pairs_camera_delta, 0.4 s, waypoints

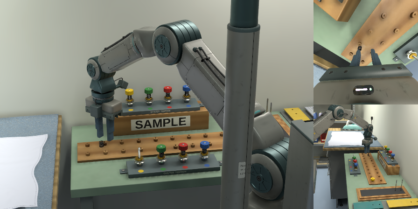R -161 95 1632, 1 92 39, 81 22 -54, 31. Base. Camera 791, -2 -92 -40

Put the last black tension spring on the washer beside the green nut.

position x=-15 y=-1 z=+15 rotation rx=+0.0 ry=+5.5 rz=+2.7 | base forward=+0 left=+0 turn_left=+0.0
